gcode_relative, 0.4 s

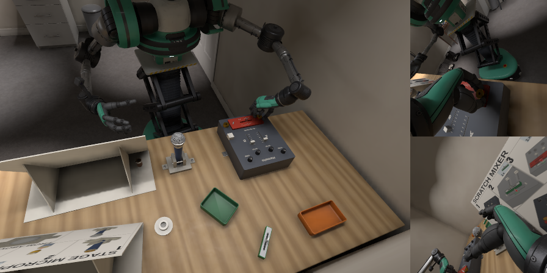R 393 -299 213, 45 88 16, 89 -46 0, 96, tips 15 -12 123, 21 106 124, 4 106 125, -13 107 122, -28 104 102. L 516 224 100, 1 -1 -100, 87 50 0, 20, tips 15 -29 124, 24 -64 126, 7 -65 126, -10 -40 66, -22 -39 59. Base. Camera 983 -368 744, -54 36 -76, 48 88 8

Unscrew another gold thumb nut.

T2 G91 G1 X0.0 Y0.0 Z0.0 A-0.1 B0.0 C10.8 S1.8
T2 M100 (thumb) 0.9 -13.4 -4.2
T2 M100 (index) -0.9 7.5 -3.1
T2 M100 (middle) -0.9 8.3 -3.5
T2 M100 (ring) 0.1 -0.6 -4.6
T2 M100 (little) 1.3 0.0 -4.3
